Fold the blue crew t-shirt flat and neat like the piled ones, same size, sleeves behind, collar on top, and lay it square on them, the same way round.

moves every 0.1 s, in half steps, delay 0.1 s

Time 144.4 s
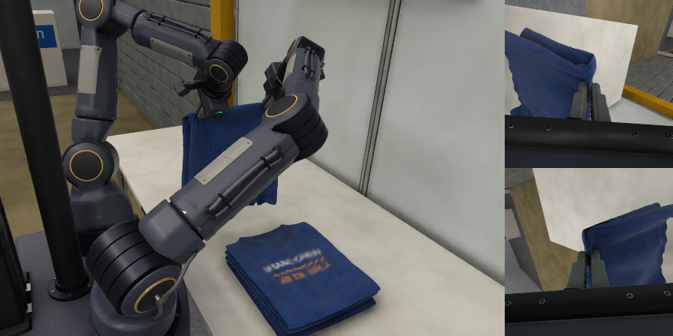C526 R512582510466571562534571438005e520557397 L468582486466570563466429562005e418522475

B502477500
B501483500
B501491500
hold
hold
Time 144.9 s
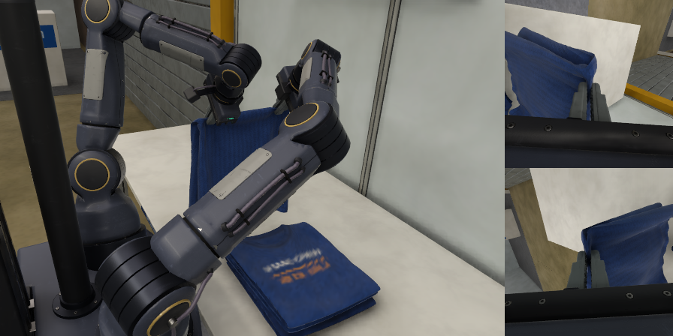C526 R517582502466571562534571438005e524557390 L474582478466570563466429562005e422522469

hold
hold
hold
hold
hold
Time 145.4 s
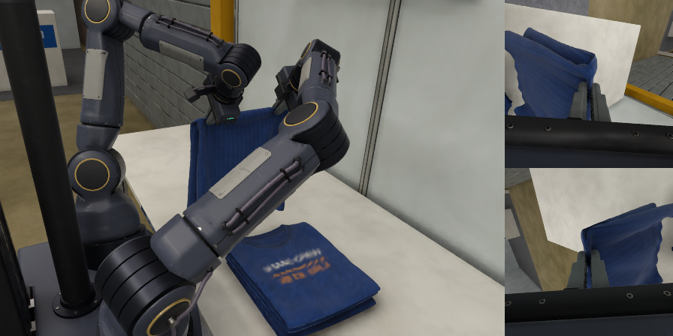C526 R517583503466571562534571438005e524557391 L473582478466570562466429562005e422522469

hold
hold
hold
hold
hold
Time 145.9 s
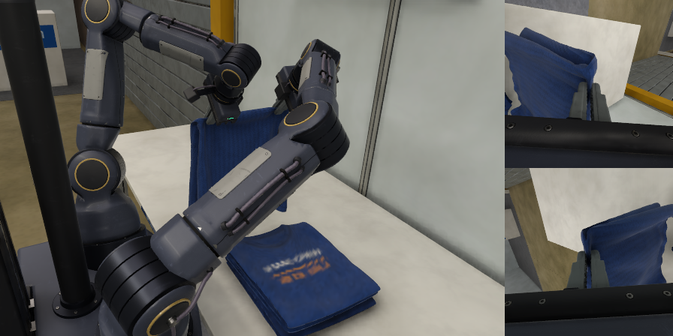C526 R517583503466571562534571438005e524557391 L473582479466570562466429562005e422522469

hold
hold
hold
hold
hold
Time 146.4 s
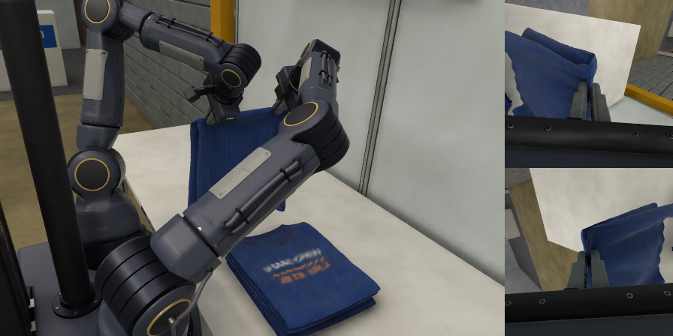C526 R517583503466571562534571438005e524557391 L473582479466570562466429562005e422522469

hold
R504506502 L502508504500500500500
R510516507 L509516510
R513522511 L513520513
R515522511 L515522511
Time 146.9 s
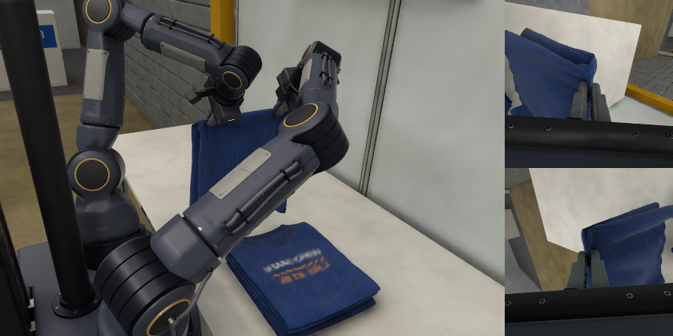C526 R518585504466571562534571438005e524560393 L475585480466570562467429562005e424522469

R513520509 L513522509
R513522509 L513522509
R513522509 L513524509
R514524507 L514524507
R512524505 L512524505
